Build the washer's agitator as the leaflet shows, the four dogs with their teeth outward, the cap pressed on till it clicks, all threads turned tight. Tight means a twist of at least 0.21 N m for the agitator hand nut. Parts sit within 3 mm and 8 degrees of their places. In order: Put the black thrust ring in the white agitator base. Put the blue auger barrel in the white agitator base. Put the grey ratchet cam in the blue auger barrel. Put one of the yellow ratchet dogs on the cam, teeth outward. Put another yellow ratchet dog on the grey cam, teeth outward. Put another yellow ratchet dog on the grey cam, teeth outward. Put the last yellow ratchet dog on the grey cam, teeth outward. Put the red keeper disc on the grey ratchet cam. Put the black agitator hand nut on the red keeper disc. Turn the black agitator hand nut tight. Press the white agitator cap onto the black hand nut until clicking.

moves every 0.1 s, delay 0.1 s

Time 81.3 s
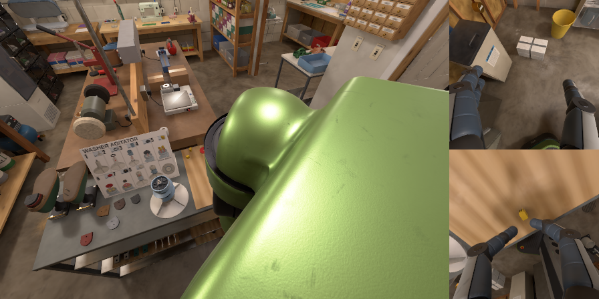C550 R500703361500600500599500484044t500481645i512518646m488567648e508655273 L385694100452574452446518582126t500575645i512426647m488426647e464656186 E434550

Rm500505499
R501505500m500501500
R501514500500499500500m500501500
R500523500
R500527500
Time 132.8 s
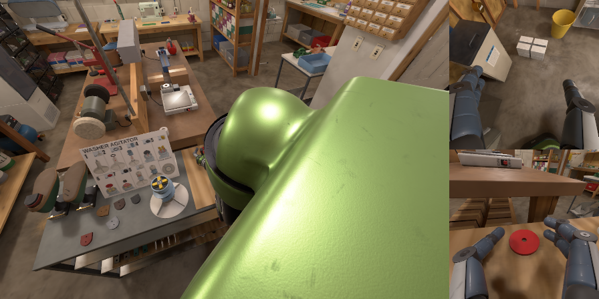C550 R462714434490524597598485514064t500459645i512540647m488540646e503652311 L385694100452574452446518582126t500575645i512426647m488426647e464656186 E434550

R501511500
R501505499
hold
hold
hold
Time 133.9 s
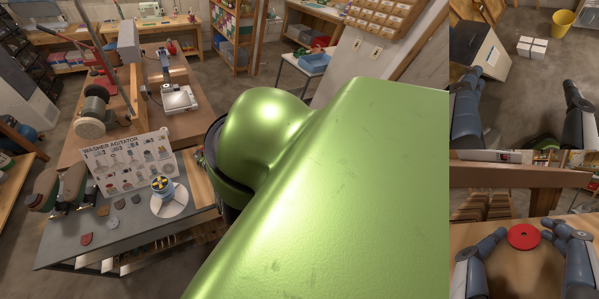C550 R462718435489524597598486514054t500463645i512534647m488535647e501650317 L385694100452574452446518582126t500575645i512426647m488426647e464656186 E434550

Rt500502500i500499500m500498500
Rt500503499i500499499m500497499
Rt500504499i500497499m500495499
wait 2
R501493499
R500482497500498500500
R497467491500495500500
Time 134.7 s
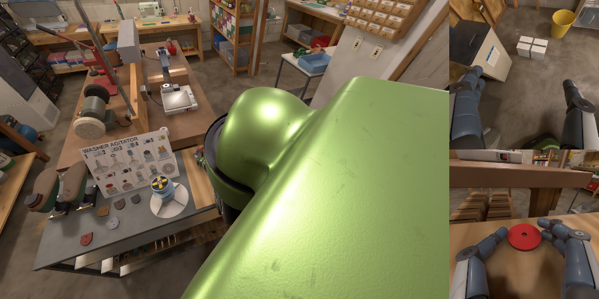C550 R462718435489524596598485514050t500465645i512529646m488535646e502650316 L385694100452574452446518582126t500575645i512426647m488426647e464656186 E434550

R494455482500492500500
R489448468500487500500
R484444456501483500500
R480445448501478500500
R478448444501475500500
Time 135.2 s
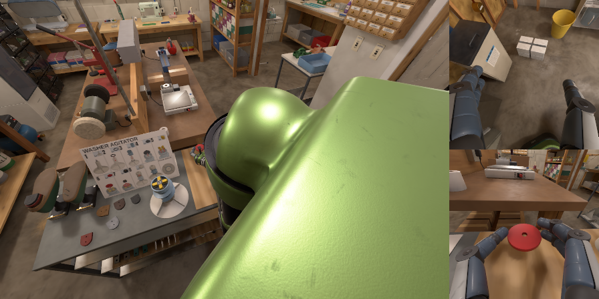C550 R458699424475524594594485529050t500465645i512529646m488535646e506655300 L385694100452574452446518582126t500575645i512426647m488426647e464656186 E434550

R476451442500472500500
R475454440500470501500
R474456439500468501500
R474458438501467501500
R473459437501467501500
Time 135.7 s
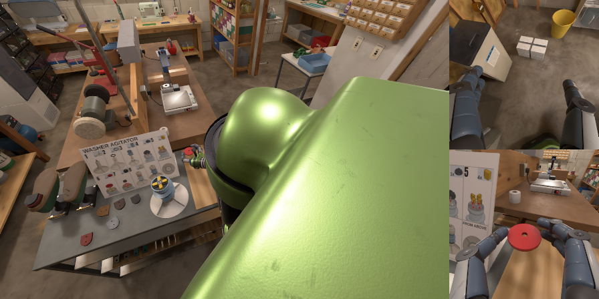C550 R447680400441525577576486563050t500465645i512529646m488535646e509656285 L385694100452574452446518582126t500575645i512426647m488426647e464656186 E434550

R472460437501468501500
R472462436500469501500
R471463436500470501500
R471465435500472501500
R471467436501474501500
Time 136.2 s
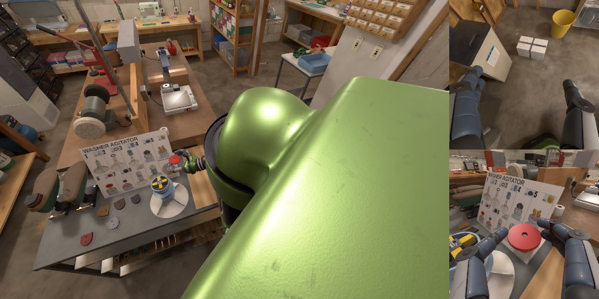C550 R434665374415524546543486589050t500465645i512529646m488535646e510656281 L385694100452574452446518582126t500575645i512426647m488426647e464656186 E434550

R473473440500478501500
R475479446500483501500
R480489456500488501500
R485497467500491501500
R492501480
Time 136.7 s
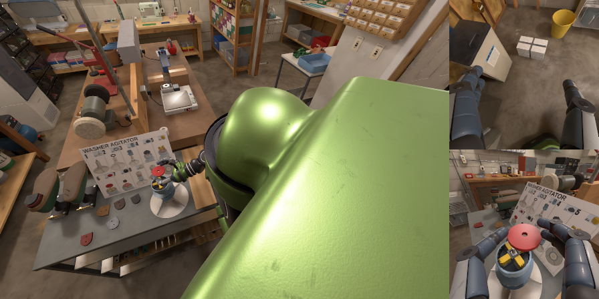C550 R424656352406524523520485597050t500465645i512529646m488535646e512656278 L385694100452574452446518582126t500575645i512426647m488426647e464656186 E434550

hold
hold
hold
hold
R501511500
R501522501
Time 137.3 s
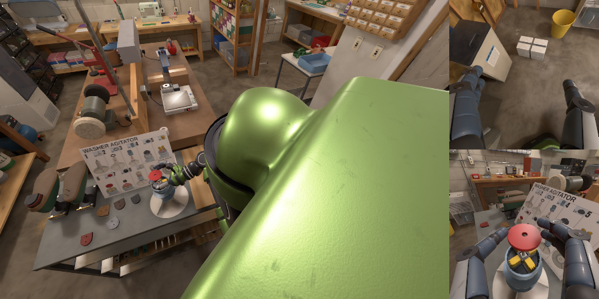C550 R422656348405524520517486598050t500465645i512529646m488535646e513655277 L385694100452574452446518582126t500575645i512426647m488426647e464656186 E434550

R501528501
R501526501501500499500
R501521500
R501516500
R501514500
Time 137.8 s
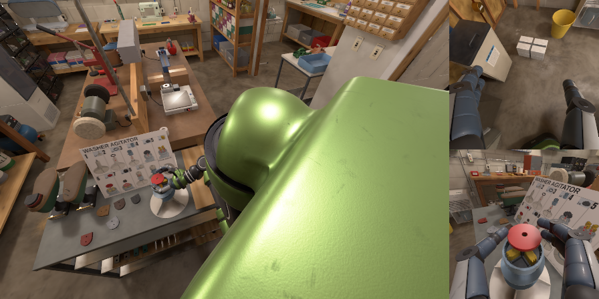C550 R422666348405524520516485597050t500465645i512529646m488535646e513655276 L385694100452574452446518582126t500575645i512426647m488426647e464656186 E434550

R501513500
R501510500
hold
hold
hold
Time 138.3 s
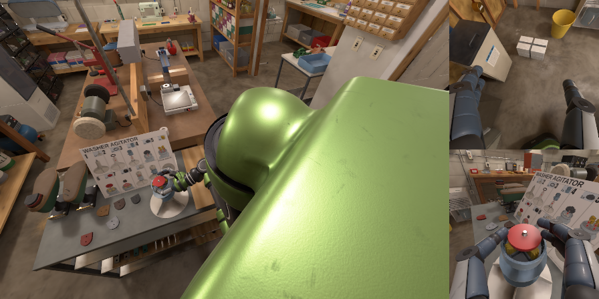C550 R422670348405524520516485597050t500465645i512529646m488535646e513655276 L385694100452574452446518582126t500575645i512426647m488426647e464656186 E434550

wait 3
R502499500
hold
hold
R501500500
hold
hold
Rt500502500m500497500
Rt500501500m500499500
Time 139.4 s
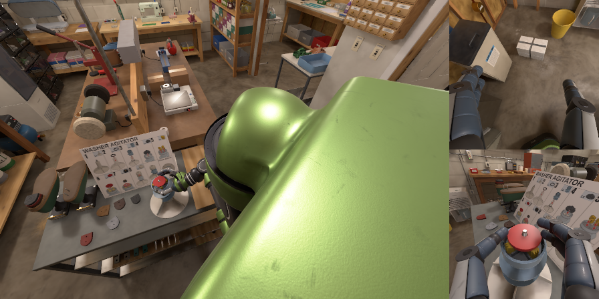C550 R422671348405525520516485597050t500465645i512529646m488535647e513655276 L385694100452574452446518582126t500575645i512426647m488426647e464656186 E434550

Rt500498500i500502500m500502500
Rt500497500i500503500m500503500
Rt500496500i500505500m500504500
Ri500508500
Rt500497500
Ri500505500
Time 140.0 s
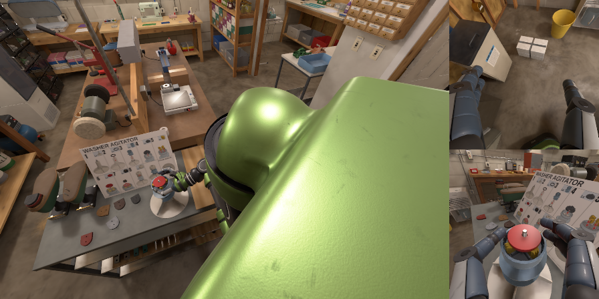C550 R422671348405525520516485597059t500461645i512535646m488539647e513655276 L385694100452574452446518582126t500575645i512426647m488426647e464656186 E434550

R501494500
R501485500
R501477500
R501475500
R501479500
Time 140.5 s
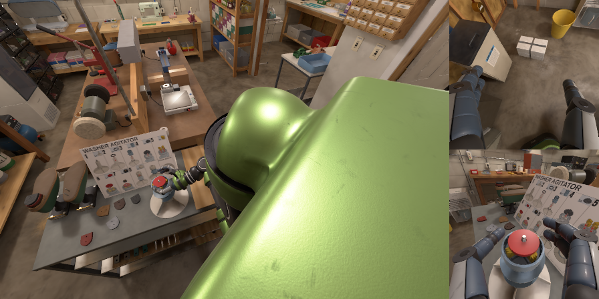C550 R422666349405525520516485597063t500459645i512539646m488540647e513655276 L385694100452574452446518582126t500575645i512426647m488426647e464656186 E434550

R501487500
hold
hold
hold
R507489504506502501500t500504500i500496500m500496500
R515481509514505502500t500508500i500494500m500493500
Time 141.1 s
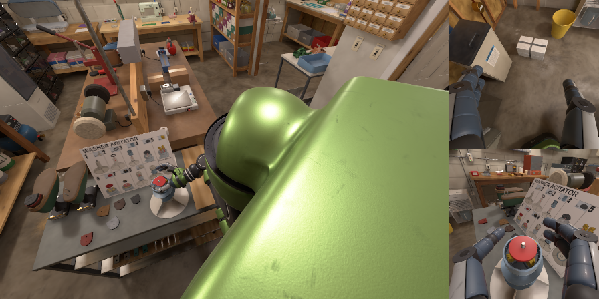C550 R422662348405525520516485597063t500459645i512539646m488540647e513655276 L385694100452574452446518582126t500575645i512426647m488426647e464656186 E434550

R531480520523510500500t500508499i500494500
R546487530530515497500t500502500i500498500m500497500
R558499539537517491500t500504501i500496501m500495500
R564508544542516485500t500504501i500496501m500495500
R565515546545512479500i500496500
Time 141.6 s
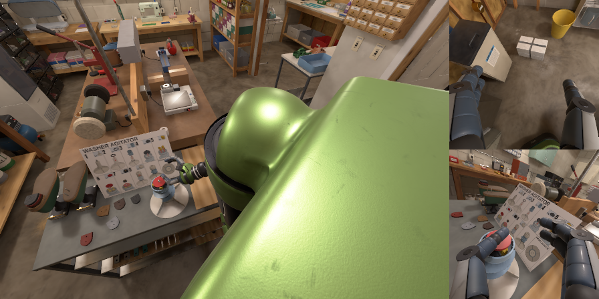C550 R435656358410517539528455585049t500467645i512533646m488533647e513654269 L385694100452574452446518582126t500575645i512426647m488426647e464656186 E434550

R564520545546508473500t500511497i500491498m500491498
R561522543544502468500t500501500i500498500m500499500
R558523541542498464500
R555523539539493460500
R552523538536490458500
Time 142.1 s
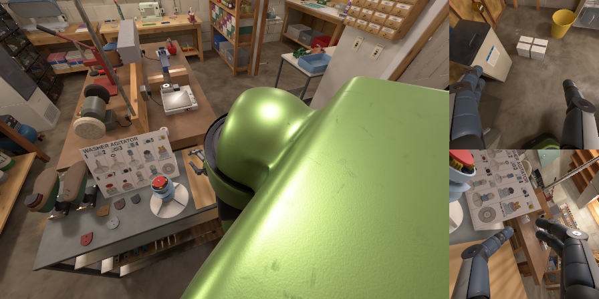C550 R460664376420516557508408538037t500473645i512527646m488527646e510654266 L385694100452574452446518582126t500575645i512426647m488426647e464656187 E434550

R550523537531486455500t500499500i500501500
R549523536527483454500
R548522536523481452500
R547523535519479452500
R546524535515477451500
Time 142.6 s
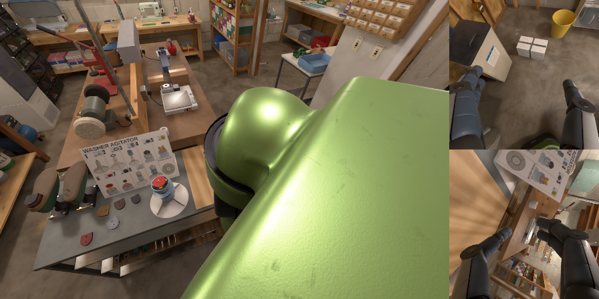C550 R481673390425539553449414491041t500471646i512528647m488528647e508655276 L385694100452574452446518582126t500575645i512426647m488426647e464656186 E434550

R546525536510476450500
R547527537505475450500
R548529539501474450500
R549532540495474451500
R550535541489474452500
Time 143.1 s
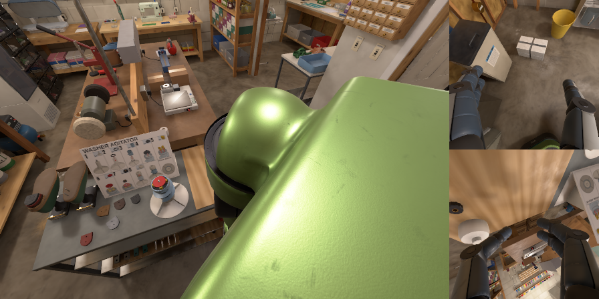C550 R500685404449577538416466457041t500471646i512529647m488528647e509656292 L385694100452574452446518582126t500575645i512426647m488426647e464656186 E434550

R547537539484477458500
R543537536482481465500
R533534528482486474500
R523529520484490482500
R512519511489494490500
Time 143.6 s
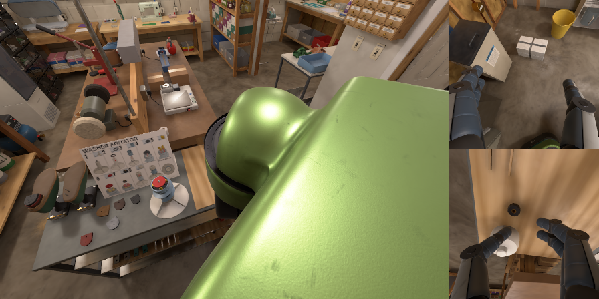C550 R519700418491599510425500434041t500471646i512529647m488528647e510651315 L385694100452574452446518582126t500575645i512426647m488426647e464656186 E434550

hold
R502503500
hold
hold
hold
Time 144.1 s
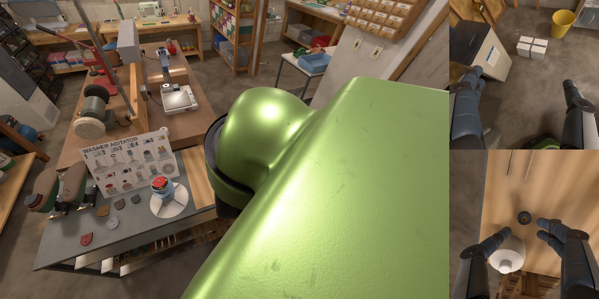C550 R523705421499600500428499430041t500471646i512529647m488528647e509648323 L385694100452574452446518582126t500575645i512426647m488426647e464656186 E434550

hold
R500509499
R500518499
R500525499500499500500
R501526499
R501523499
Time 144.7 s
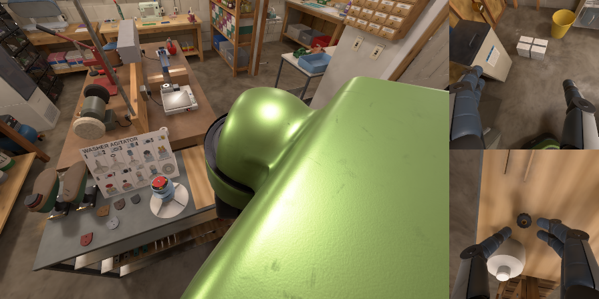C550 R522710421499600500428499430041t500471646i512529647m488528647e509648323 L385694100452574452446518582126t500575645i512426647m488426647e464656186 E434550

R501519499
hold
R500505499
hold
hold
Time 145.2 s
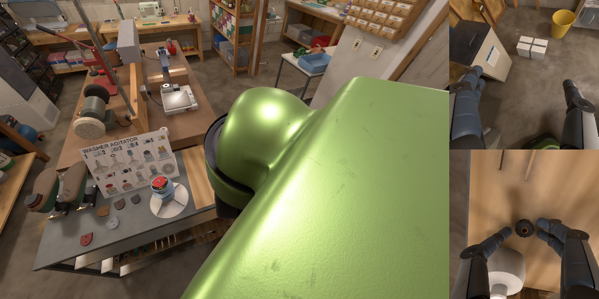C550 R523717421500600500429499430041t500471646i512529647m488528647e509648323 L385694100452574452446518582126t500575645i512426647m488426647e464656186 E434550

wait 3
Rt500505500i500495500m500495500
hold
Rt500505500i500495500m500495500
Rt500505500i500495500m500495500
Rt500505500i500495500m500495500
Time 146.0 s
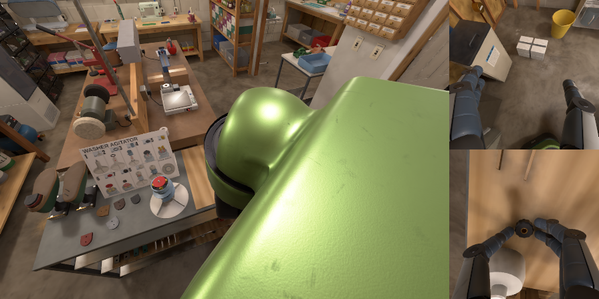C550 R523717421500600500429500430032t500475645i512524647m488524647e509648323 L385694100452574452446518582126t500575645i512426647m488426647e464656186 E434550

Rt500503499i500497499m500497499
Rt500506498i500495499m500496499
Rt500509497i500494498m500494498
Rt500508497
Ri500493498m500493498
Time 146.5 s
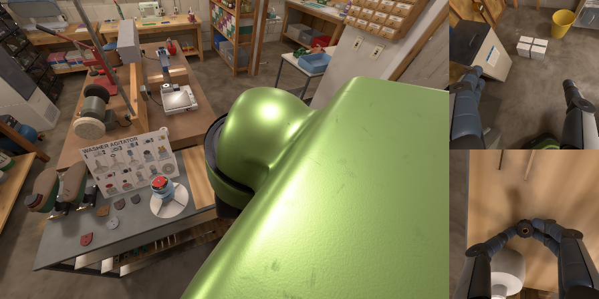C550 R523717421500600500429500430024t500479645i512521646m488521646e509648323 L385694100452574452446518582126t500575645i512426647m488426647e464656186 E434550

Rt500507498
hold
hold
R501487497500499500500 L488500507500504502500
R499475493500498500500 L474500516499509503500
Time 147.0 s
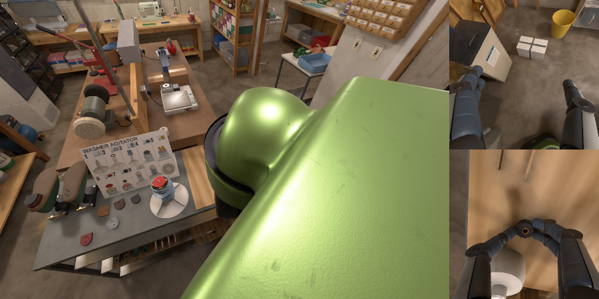C550 R523717421500600500429500430024t500480645i512521646m488520646e509648323 L385694100452574452446518582126t500575645i512426647m488426647e464656186 E434550

R490462483500494500500 L458500531499514505500
R479455471500490500500 L448500543498517506500
R466452459500485500500 L444500554498519507500
R456453452500480500500 L444500562499520508500
R449456448500476500500 L448500567500520508500
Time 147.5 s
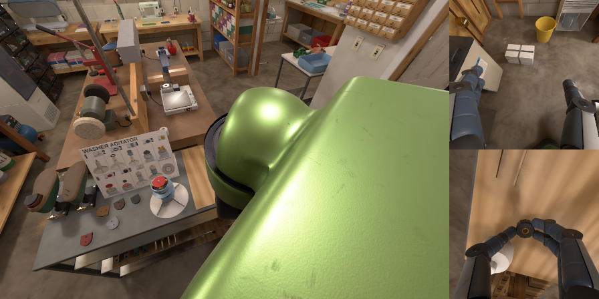C550 R517704414500600500436500424024t500480645i512521646m488520646e508651314 L369694113440570460460517590126t500575645i512426647m488426647e464656185 E434550

R445459447499473500500 L452500571500520508500
R443461447499471500500 L456500575500520508500
R441463448499469501500 L461499577500520508500
R440465448499467501500 L466499580501520508500
R439466449499466501500 L471499582502520508500
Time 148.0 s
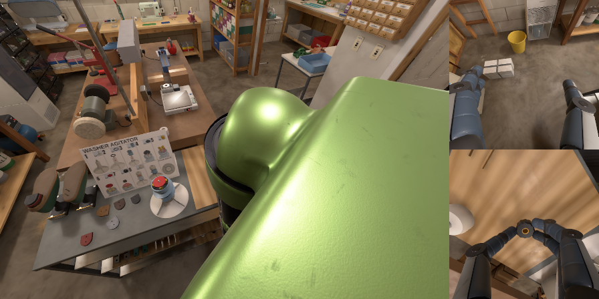C550 R493685391501600501472501404024t500480645i512521646m488520646e507656293 L347694145424562480486515598126t500575645i512426647m488426647e465656186 E434550

R438467449499465501500 L476499584502519508500
R437468450499465501500 L481500585502519507500
R435469450499466501500 L487500586502519507500
R435470451499467501500 L491499586503519507500
R433470452499468501500 L496500587503519507500
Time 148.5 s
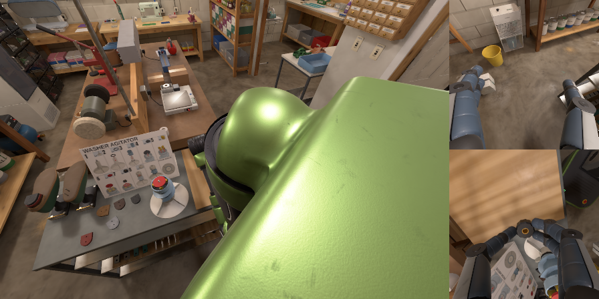C550 R470673373500600500514500401024t500480645i512521646m488520646e508656287 L338694177416555500508513599126t500575645i512426647m488426647e466656185 E434550

R433471453499469501500 L501500587503519506500
R431472455499472501500 L506500587503518506500
R431473457499475501500 L511500586504518505500
R434475464500479501500 L517501586504518505500
R439479471499483501500 L521500585504518505500
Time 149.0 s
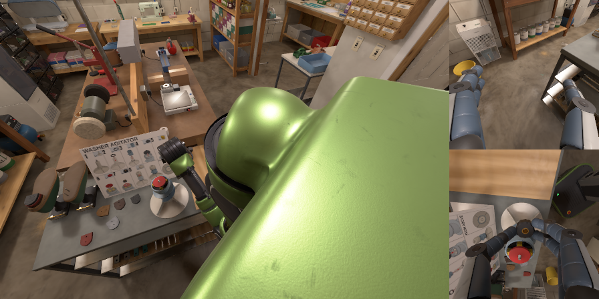C550 R442662355500600500553500415024t500480645i512521646m488520646e503656291 L339694212415547523531511594126t500575645i512426647m488426647e466656185 E434550

R450485484499488501500 L526501583504518505500
R461490495499492501500 L530501582504517504500
R477495501 L535501580504517504500
R489497502 L540501579504517504500
L545502576504517503500
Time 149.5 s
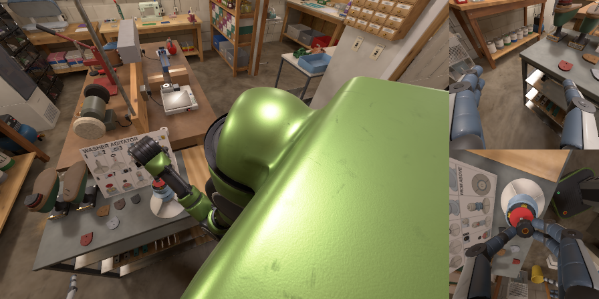C550 R423656348500600500567500426024t500480645i512520646m488520646e491653297 L349694247420541544552509585126t500575645i512426647m488426647e467656184 E434550

L548503573504517503500
L552503570503517503500
L555504568503517502500
L558504565503517502500
L561505563504516502500
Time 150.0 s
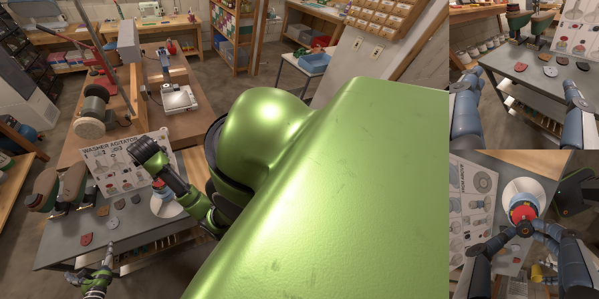C550 R422656349500600500567500426024t500480645i512520646m488520646e490653298 L368695277431535563569509572126t500575645i512426647m488426647e465656183 E434550

L565505559504516502500
L568506556503516502500
L570506553503516501500
L572507551502516501500
L573507548502516501500
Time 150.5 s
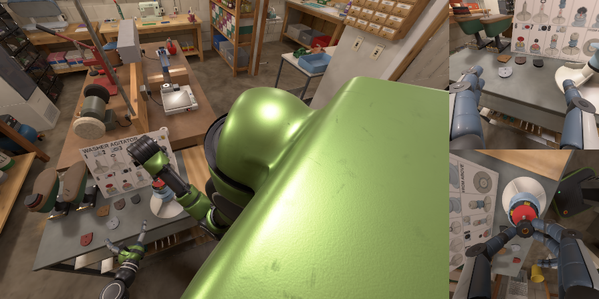C550 R422656349500600500567500426024t500480645i512521646m488520646e490653297 L394698301445531578583508556126t500575645i512426647m488426647e464656184 E434550

L573509546502515501500
L568508543502514501500
L559508541502512501500
L541508539501510500500
L523509539
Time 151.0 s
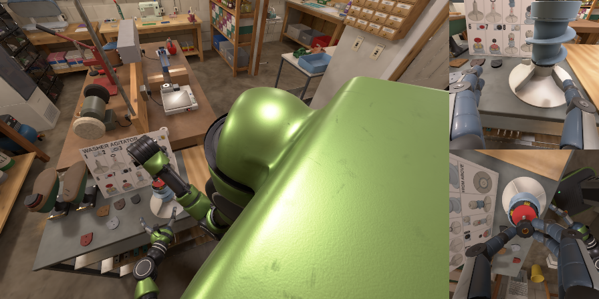C550 R422656349500600500567500426024t500480645i512520646m488520646e490653297 L423701320460528588592508539126t500575645i512426647m488426647e461656190 E434550

L505511540500504500500
L494515540
L488517540
L487518539
L488515534
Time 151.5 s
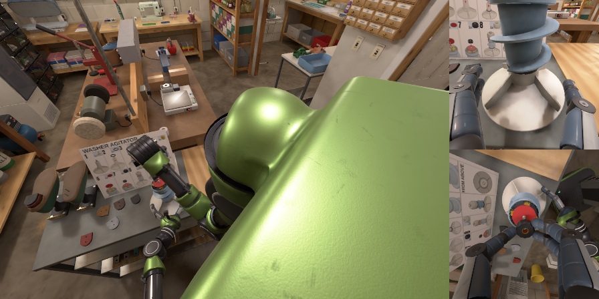C550 R422656349500600500567500426024t500480645i512520646m488520646e490653297 L426707337466527590594508533126t500575645i512426647m488426647e455653207 E434550

L491512527
L494510516
L497509507
R500499498 L499509501
L500508499
